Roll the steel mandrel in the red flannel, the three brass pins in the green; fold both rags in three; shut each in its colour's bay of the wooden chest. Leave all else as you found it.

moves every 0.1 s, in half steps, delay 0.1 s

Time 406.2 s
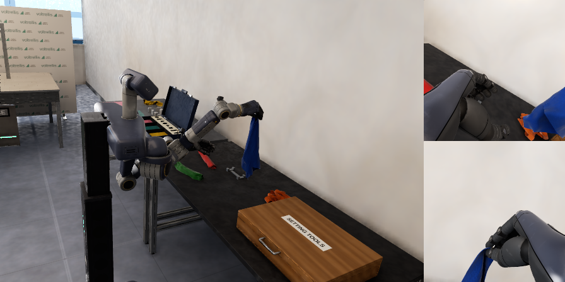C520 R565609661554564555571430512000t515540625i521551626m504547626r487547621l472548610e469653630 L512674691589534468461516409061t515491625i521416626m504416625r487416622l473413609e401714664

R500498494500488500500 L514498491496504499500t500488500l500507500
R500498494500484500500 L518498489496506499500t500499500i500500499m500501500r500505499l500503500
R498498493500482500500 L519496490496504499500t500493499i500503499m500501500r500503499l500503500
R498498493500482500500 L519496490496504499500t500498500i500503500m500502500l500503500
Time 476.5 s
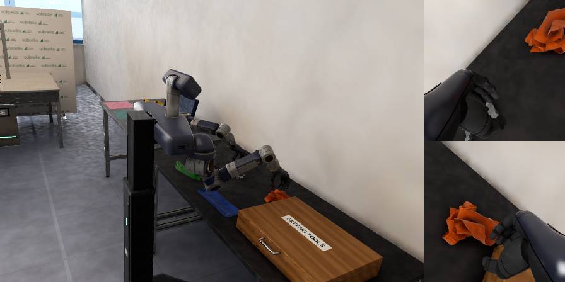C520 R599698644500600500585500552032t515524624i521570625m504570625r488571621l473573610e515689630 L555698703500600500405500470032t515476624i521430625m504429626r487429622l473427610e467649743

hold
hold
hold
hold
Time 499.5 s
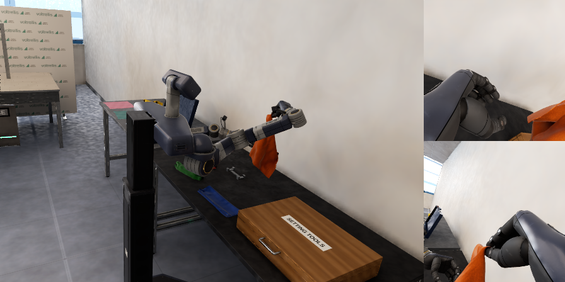C520 R588609671470564570516431570000t515540625i520552626m503550625r488547622l473549609e541635635 L570664710557517420418503443032t515476624i521430625m504429626r487429622l473427610e442674737

L498480466500490503500e496428529
L499478456500488503500e501388538
L498480448501496501500e511460515
L501488463500496503500e519572479
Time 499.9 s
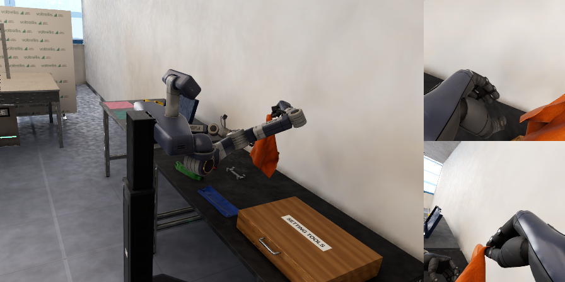C520 R588609671470564570516431570000t515540625i520552626m503550625r488547622l473549609e541635635 L570660703562519424422503437032t515476624i521430625m504429626r487429622l473427610e442659742

L505494483500490503500e519594469
L505494486500488503500e523558477
L508492473500490503500e533548478
L513494464500488503500e542554473
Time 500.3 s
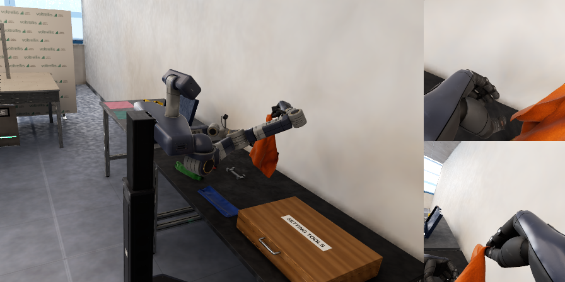C520 R589609671470564570516431570000t515540625i520552626m503550625r488547622l473549609e541635635 L571659699566520428426501432032t515476624i521430625m504429626r487429622l473427610e447676736

L519500461
L523504465500496500500
L524506473
L519506482
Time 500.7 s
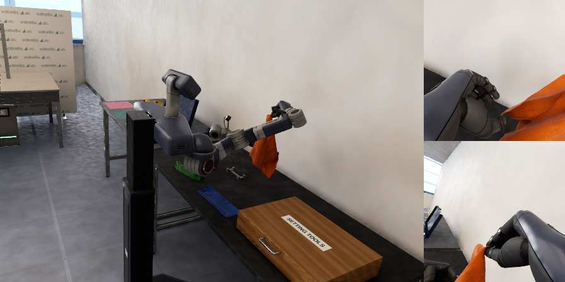C520 R589609671470564570516431570000t515540625i520552626m503550625r488547622l473549609e541635635 L576659691569521431430500429032t515476624i521430625m504429626r487429622l473427610e456683731

L509504490
L502500494
hold
hold
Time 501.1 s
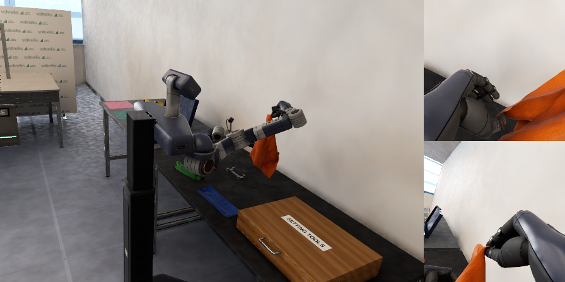C520 R588609671470564570516431570000t515540625i520552626m503550625r488547622l473549609e541635636 L578660690569521431430500429032t515476624i521430625m504429626r487429622l473427610e458684731

hold
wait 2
L499496499
hold
L499498499
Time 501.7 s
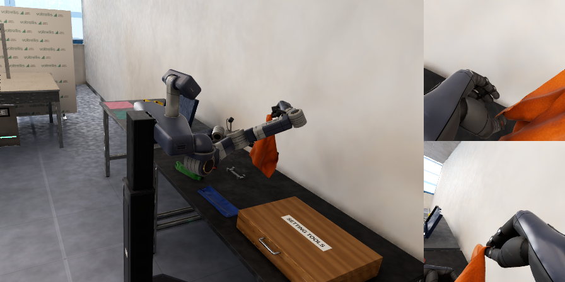C520 R588609671470564570516431570000t515540625i520552626m503550625r488547622l473549609e541635635 L578660690570521431430500429032t515476624i521430625m504429626r487429622l473427610e458684731

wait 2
L501500493
L504500490
L509498487501500499500
L510498485
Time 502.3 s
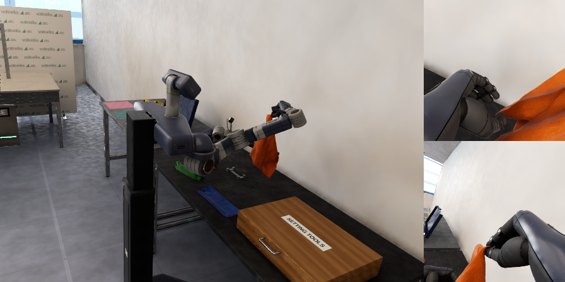C520 R588609671470564570516431570000t515540625i520552626m503550625r488547622l473549609e541635635 L579660689570521431430500429032t515476624i521430625m504429626r487429622l473427610e460685730

L510500482
L512500484
L510500485
L506500490
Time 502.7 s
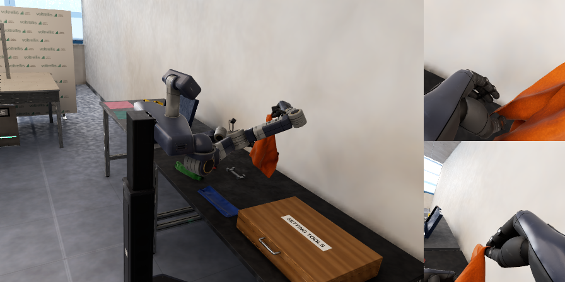C520 R589609671470564570516431570000t515540625i520552626m503550625r488547622l473549609e541635636 L582660686570521431430500429032t515476624i521430625m504429626r487429622l473427610e463686728

hold
hold
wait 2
Lt500495500i500505500m500506500r500506500l500504500
hold
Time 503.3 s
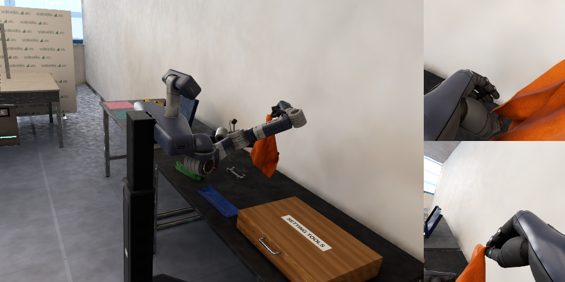C520 R588609671470564570516431570000t515540625i520552626m503550625r488547622l473549609e541635636 L583660685570521431430500429032t515476624i521430625m504429626r487429622l473427610e464686728

Li500505500r500506500l500504500
Lt500496500i500505500m500506500r500506500l500505500
Lt500497500i500505500m500506500r500506500l500505500
Lt500497500i500505500m500506500r500506500l500506500
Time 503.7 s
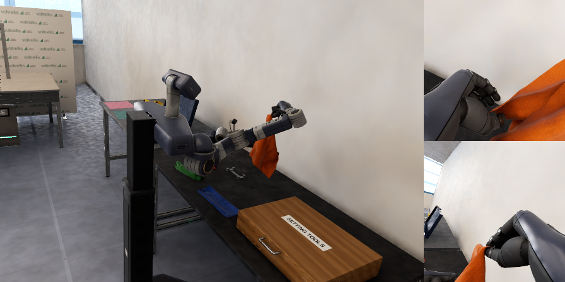C520 R589609671470564570516431570000t515540625i520552626m503550625r488547622l473549609e541635636 L583660685570521431430500429019t515471624i521436625m504437626r487438622l473433610e464686728

Lt500496500i500505500m500506500r500506500l500506500
Lt500496500i500505500m500506500r500506500l500506500
Lt500496500i500505500m500506500r500506500l500506500
Lt500496500i500505500m500506499r500505499l500506500
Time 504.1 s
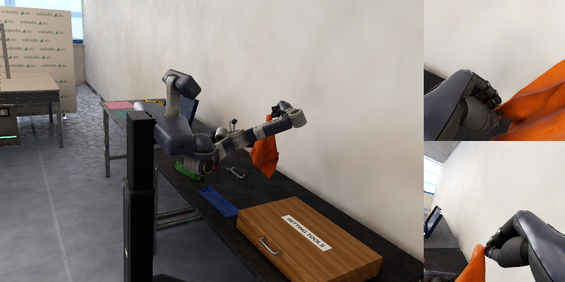C520 R589609671470564570516431570000t515540625i520552626m503550625r488547622l473549609e541635636 L583660685570521431430500429008t515466624i521443626m504445626r487445622l472441610e464686728

Lt500496500i500506500m500505499r500504499l500506499
Lt500496500i500506500m500506500r500506500l500506499
Lt500496500i500506499l500506500
Lt499495500i500506498
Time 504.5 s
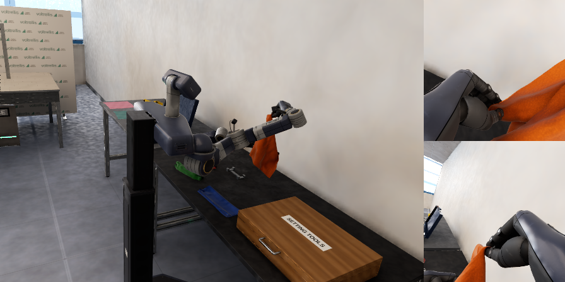C520 R589609671470564570516431570000t515540625i520552626m503550625r488547622l473549609e541635636 L583660685570521431430500429000t515463625i521448626m504451626r487451622l472448609e464686728

Lt500493499
Lt500494499i500503499m500502499
Lt501489497i499506498m500504498
Lt502482493i498510496m501506496
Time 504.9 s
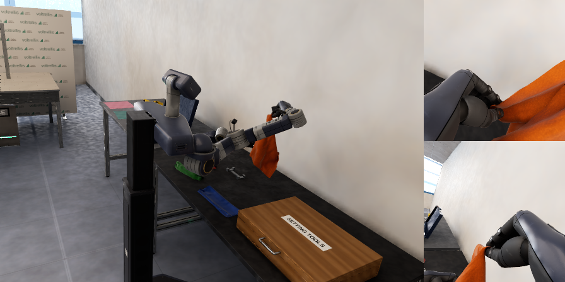C520 R589609671470564570516431570000t515540625i520552626m503550625r488547622l473549609e541635636 L583660685570521431430500429000t515463625i522449626m504451626r487453622l472451610e464686728

Lt502476491i498513495m501508496
Lt503477490m501507496
Li499513495
Lt503477491
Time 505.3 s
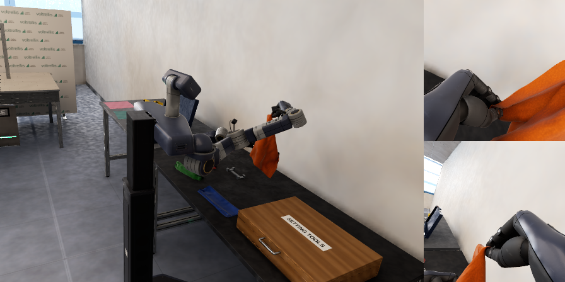C520 R589609671470564570516431570000t515540625i520552626m503550625r488547622l473549609e541635636 L583660685570521431430500429000t514461625i521450625m503452626r487453622l472451610e464686728

hold
hold
hold
Li498512495
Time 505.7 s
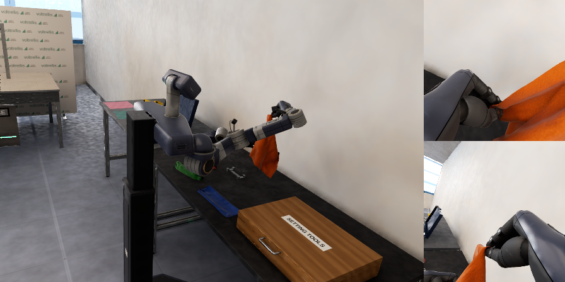C520 R589609671470564570516431570000t515540625i520552626m503550625r488547622l473549609e541635636 L583660685570521431430500429000t514461625i522451625m503452626r487453622l472451610e464686728

hold
hold
hold
hold
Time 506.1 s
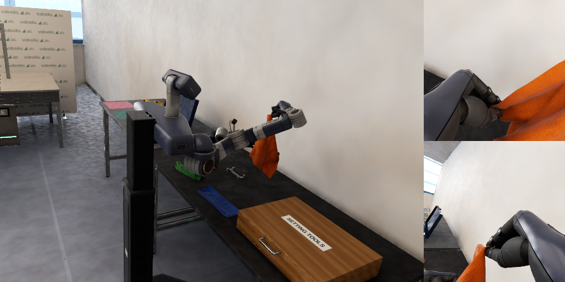C520 R589609671470564570516431570000t515540625i520552626m503550625r488547622l473549609e541635636 L583660685570521431430500429000t514461625i521451625m503452626r487453622l472451610e464686728

hold
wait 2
R501500496499504499500 L501498501506502502500e504480514
R508502494496508499500 L505496507511502502500e506468524
R514506494494512498500 L508494512516502503500
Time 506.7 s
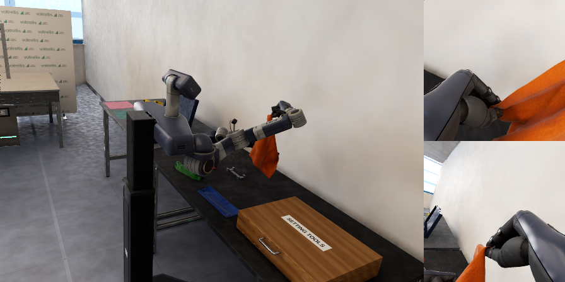C520 R589609671472565570517431571000t515540625i520552626m503550625r488547622l473549609e541635635 L583660686569523431429502430000t514461625i521451625m503452626r487453622l472451610e464683731

R519510493493514496500 L509494516522502506500
R521512492491516498500 L509494516523502507500
R522512490491516498500 L511492515523502507500
R522510490491516495500 L511492515523502507500
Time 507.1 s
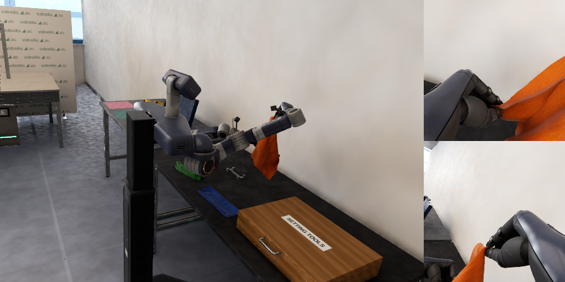C520 R594612670480570569524435572000t515540625i520552626m503550625r488547622l473549609e542637635 L585660690567537435428510432000t514461625i521451625m503452626r487453622l472451610e467672736

R519510490491516495500 L509492516522502506500
R519514490493518496500 L511492518523502504500e511446518
R521514492491516498500 L511490518524502506500
R521514492490516496500 L509488516523502507500
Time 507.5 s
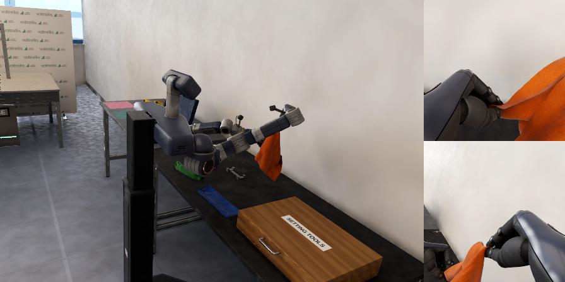C520 R599615668490574566530439573000t515540625i520552626m503550625r488547622l473549609e542640635 L588659694564549441426517435000t514461625i521451625m503452626r487453622l472451610e468664739

R522514490491516495500 L511488515523502507500
R522518490493516496500 L511488518523502507500
R522518490491516498500 L511488518522502506500
R521518492491516498500e496514502 L509486516523502504500
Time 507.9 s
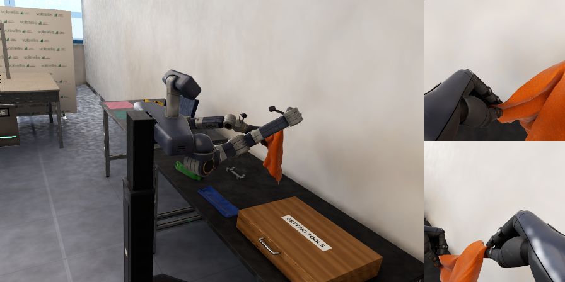C520 R604619667500579562538443573000t515540625i520552626m503550625r488547622l473549609e543643634 L590657699560562449424524439000t514461625i521451625m503452626r487453622l472451610e471653742

R519518493491518495500e495514503 L511484515524502506500
R518518495491516495500e496516502 L512484513523502507500
R518520495491516498500 L512486513523500507500
R521522495491516498500 L511486512523500504500
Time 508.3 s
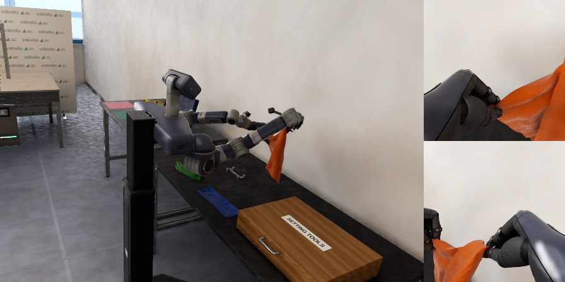C520 R610623666510583556545447572000t515540625i520552626m503550625r488547622l473549609e542646635 L593655703556573460422530446000t514460625i521451625m503452626r487453622l472451610e474643742

R520522496491516495500 L512484511523502504500
R518522498491516495500 L513482512523502507500e518458492
R518522498490518496500 L512482511523502507500e519460490
R518522498491518498500 L512482511523502507500e521468489
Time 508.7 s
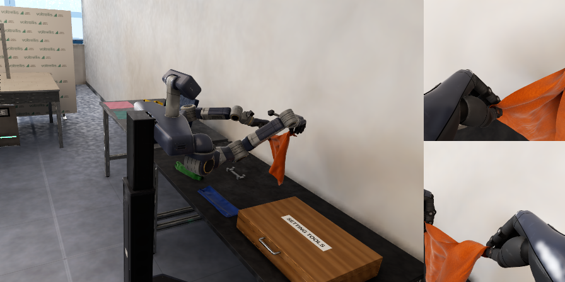C520 R615629665519586547554451569000t515540625i520552626m503550625r488547622l473549609e541651635 L596652707551582475419536453000t514460625i521451625m503452626r487453622l472451610e478633740

R518522500493516496500i500485494 L513484509522502506500e522470487
R518522500491516495500 L516484506523502504500e523472486
R518522500490516496500 L516484506524502506500e525472484
R517520502491516498500m502493497 L514486505523502507500e522474485
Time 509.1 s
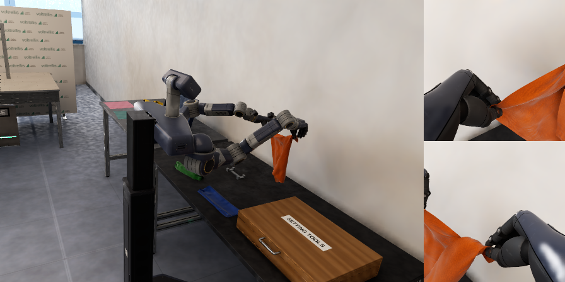C520 R620635665527589538561454565000t516541625i524552626m503549625r488547622l473549609e539655635 L600649710547587489417540461000t514460625i521450625m503452626r487453622l472451610e482626737

R516520503493516496500 L514486505522502506500e523476483
R516520503491516495500m501493497 L513486506523502504500
R517520502491516495500 L514486505524502506500
R517520502493518496500 L517486505523502507500
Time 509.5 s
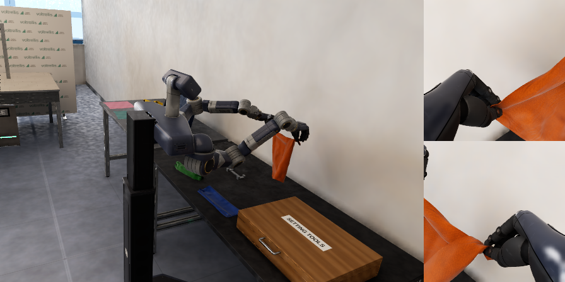C520 R625639666533590528567456560000t516541625i525552626m504549626r488547622l473549609e538659635 L603646713543590503414542470000t514460625i521450625m503452626r487453622l472451610e487621734

R516520503493518496500 L516490503522502506500
R513514503493512496500 L510492504517500505500
R509510502494508498500 L506492502513500503500
L501494501
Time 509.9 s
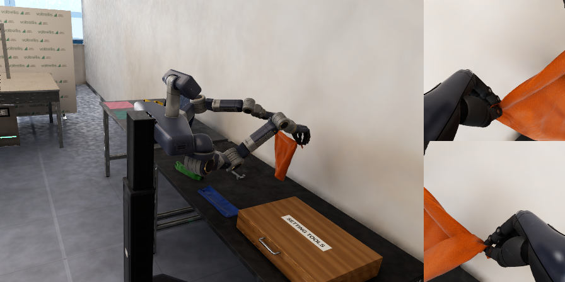C520 R628643667538590520572458555000t516541625i525552626m503549626r488547622l473549609e537661635 L606644714539591515412542476000t514460625i521450625m503452626r487453622l472451610e490619731

R498500496499502499500 L500496500503500500500
L497498500
R500498494
hold
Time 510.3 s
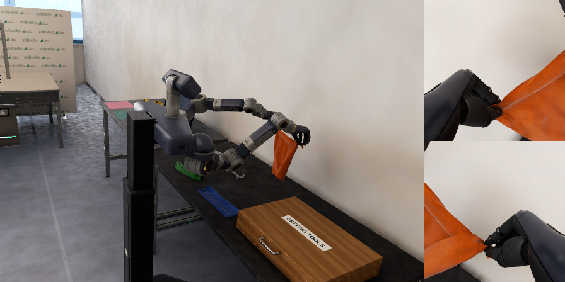C520 R628644668539590518573458554000t516541625i525552626m503549626r488547622l473549609e536662635 L607644714538591518412542478000t514460625i521450626m503452626r487453622l472451610e491618730

hold
hold
hold
hold
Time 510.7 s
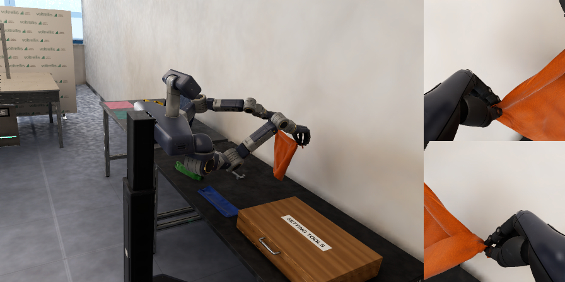C520 R629644668539590518573458554000t516541625i525552626m503549626r488547622l473549609e536662635 L607644714538591518412542478000t514460625i521450626m503452626r487453622l472451610e491618730

hold
hold
hold
hold
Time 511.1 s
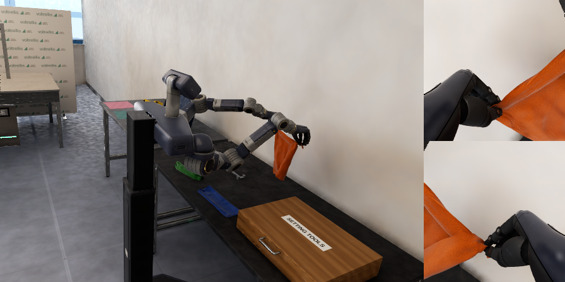C520 R629644668539590518573458554000t516541625i525552626m503549626r488547622l473549609e536662635 L607644714538591518412542478000t514460625i521450626m503452626r487453622l472451610e491618730

hold
hold
hold
hold
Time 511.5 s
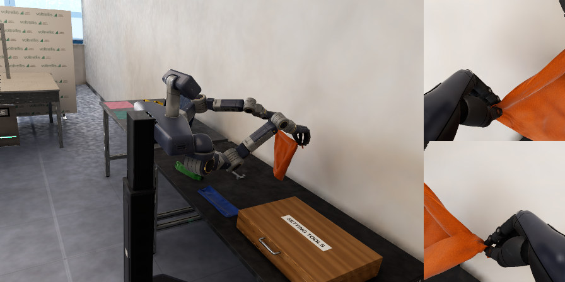C520 R629644668539590518573458554000t516541625i525552626m503549626r488547622l473549609e536662635 L607644714538591518412542478000t514460625i521450626m503452626r487453622l472451610e491618730

hold
hold
hold
hold
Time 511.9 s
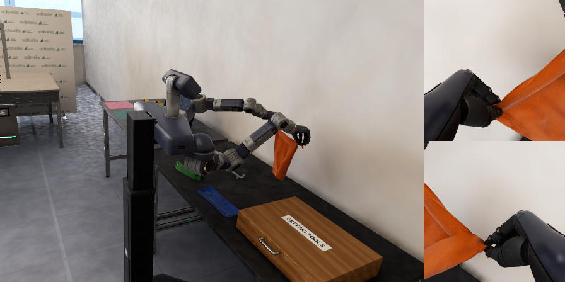C520 R629644668539590518573458554000t516541625i525552626m503549626r488547622l473549609e536662635 L607644714538591518412542478000t514460625i521450626m503452626r487453622l472451610e491618730

hold
hold
Le504512501
Le512540505
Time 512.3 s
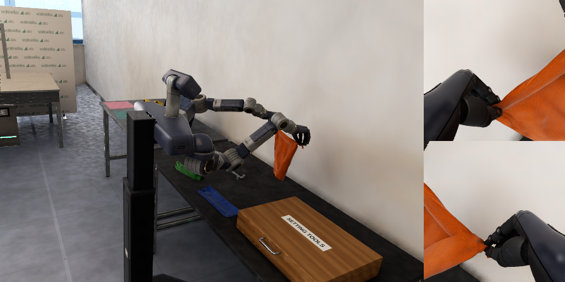C520 R629644668539590518573458554000t516541625i525552626m503549626r488547622l473549609e536662635 L607644714538591518412542478000t514460625i521450626m503452626r487453622l472451610e491618730

L499500499e519566506
Le523574502
Le522572496
Le526568489
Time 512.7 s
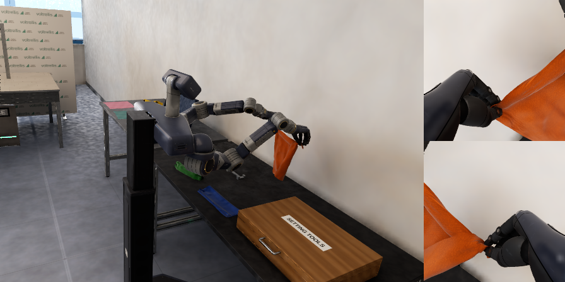C520 R629644668539590518573458554000t516541625i525552626m503549626r488547622l473549609e536662635 L607644714538591518412542478000t514460625i521450626m503452626r487453622l472451610e495633731

Re504498498 Le526568483
Le528562477
L497498497e527562473
Le529556467
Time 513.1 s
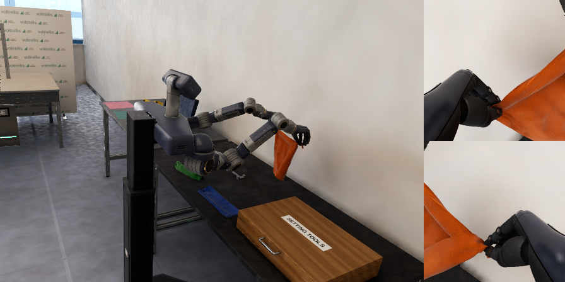C520 R629644667539590518573458554000t516541625i525552626m503549626r488547622l473549609e536662635 L607644714538591518412542478000t514460625i521450626m503452626r487453622l472451610e501647726

R497498495503500503500 L496494499e521540473
R495500493507500507500 L493490496503500500500e512520484
R491502492512500511500 L488482495
R487504491516502515500 L485476492
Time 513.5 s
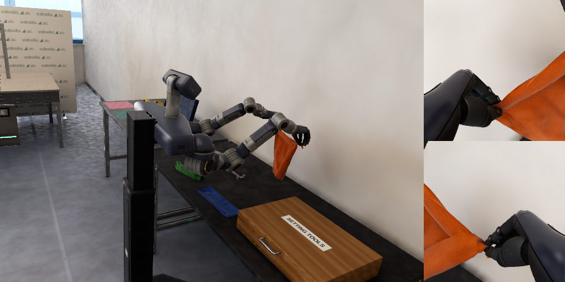C520 R628644667536591521574459553000t516541625i525552626m503549626r488547622l473549609e536661635 L606643714538591518412542478000t514460625i521450626m503452626r487453622l472451610e504653723

R484506491519500514500 L484474491
R484506491519500514500 L484474491503500500500
R484506494519500517500 L484472491
R484508494519500517500 L484472491
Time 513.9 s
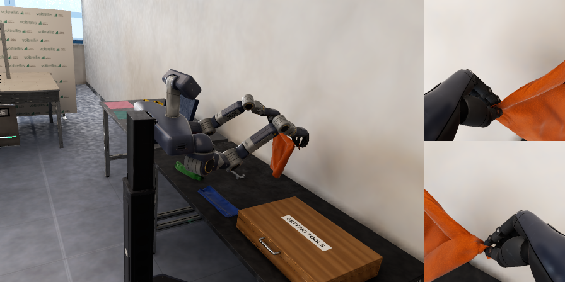C520 R625646667525591534579460546000t516541625i525552626m503549626r488547622l473549609e535662636 L603638713538590520412542478000t514460625i521450626m503452626r487453622l472451610e504650723

R483508495518500516500e495494506 L484472491501500501500
R483510495518500516500e491496508 L484470491504500501500
R481510497518500516500 L485470490
R483512498518500516500 L486472485504498501500
